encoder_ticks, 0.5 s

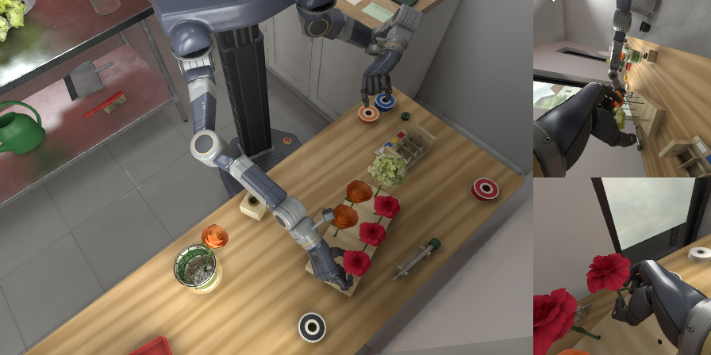R joints 11 79 -75 31 68 -27 66, 829 -73 987, 38 67 -64, 89 -46 4, 13, tips 17 27 106, 17 66 107, 6 43 74, -10 40 66, -22 39 60. L joints 72 61 -43 114 101 -84 -62, 438 233 1109, 63 -16 -76, -6 97 -25, 48, tips 15 -4 125, 15 -90 126, 6 -44 74, -10 -41 66, -21 -39 60. Torso joints 547. Base. Camera 954 -324 1938, -45 15 -88, 42 90 -6
2171,2951,1195,2400,2825,1738,2796,13,17,27,106,17,66,107,6,43,74,-10,40,66,-22,39,60,2869,2741,1563,3341,3203,1094,1338,48,15,-4,125,15,-90,126,6,-44,74,-10,-41,66,-21,-39,60,547,0,0,2048

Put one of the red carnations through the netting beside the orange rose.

2147,2954,1201,2370,2830,1742,2788,13,17,27,107,18,67,108,7,43,74,-10,40,67,-21,40,59,2870,2741,1564,3342,3203,1094,1338,48,15,-4,125,15,-90,126,6,-44,74,-10,-41,66,-21,-39,59,547,0,0,2048
